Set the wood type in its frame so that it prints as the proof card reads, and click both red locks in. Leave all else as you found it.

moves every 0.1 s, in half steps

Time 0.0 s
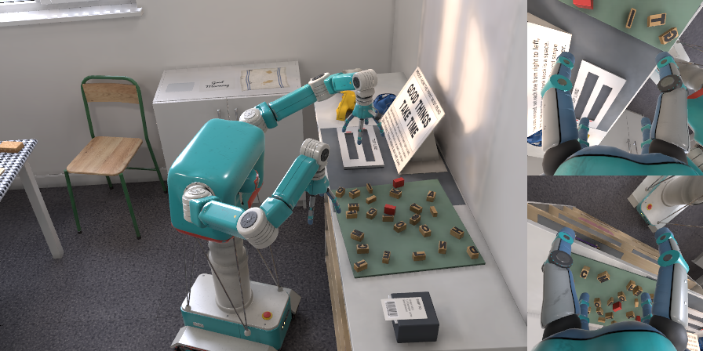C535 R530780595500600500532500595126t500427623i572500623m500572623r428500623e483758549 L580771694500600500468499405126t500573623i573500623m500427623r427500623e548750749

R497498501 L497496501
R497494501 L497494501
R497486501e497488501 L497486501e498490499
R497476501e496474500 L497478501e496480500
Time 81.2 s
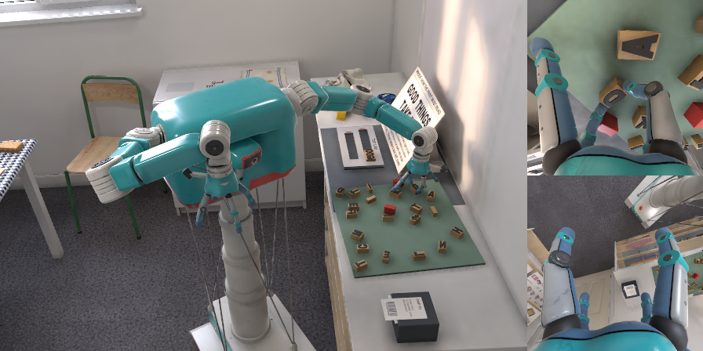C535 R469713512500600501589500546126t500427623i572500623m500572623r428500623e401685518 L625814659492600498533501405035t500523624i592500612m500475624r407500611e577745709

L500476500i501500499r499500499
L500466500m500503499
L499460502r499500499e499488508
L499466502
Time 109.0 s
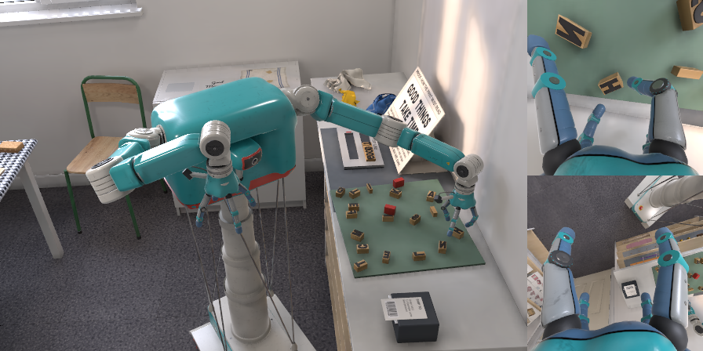C535 R469713512500600501589500546126t500427623i572500623m500572623r428500623e401685518 L647806598496600496417499556048t500531623i595500610m500469623r407500612e596746651

L507508488498514499500
L501500498
hold
hold
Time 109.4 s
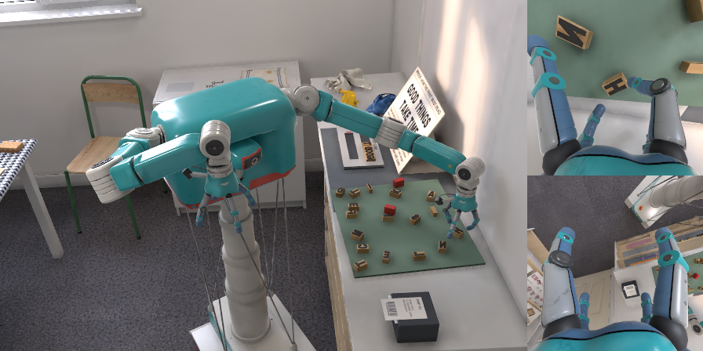C535 R469713512500600501589500546126t500427623i572500623m500572623r428500623e401685518 L647807597496600496419500559048t500531623i595500610m500469623r407500612e595745647

hold
L499508502501500498500
L497520501
L496526498
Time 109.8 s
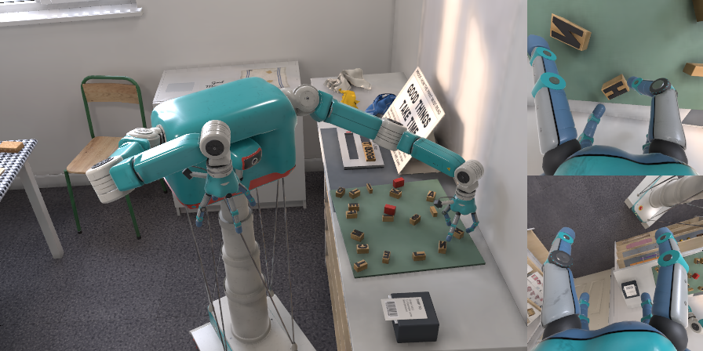C535 R469713512500600501589500546126t500427623i572500623m500572623r428500623e401685518 L647810596497600496419500559048t500531623i595500610m500469623r407500612e595746647

L498524499t500495500m500504500
L500516500
L499508502t500495500m500504500
L499502502t500495500m500504500
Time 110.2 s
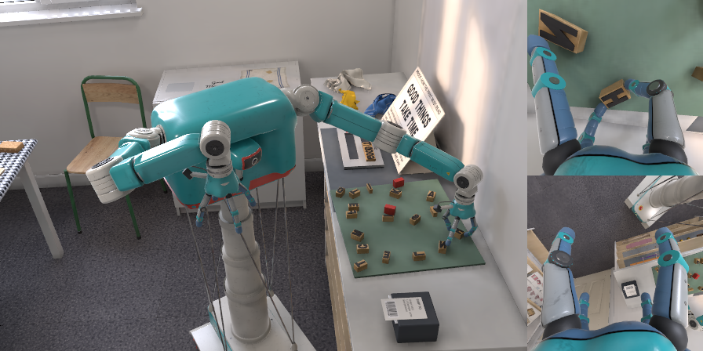C535 R469713512500600501589500546126t500427623i572500623m500572623r428500623e401685518 L647814596497600496419500559040t500526623i595500610m500473623r407500612e594748645

Lt500495500m500504500
Lt500495500m500504500
L499494502t500498499i501500499m500503499r497500497
L499486502i499500500r498500498
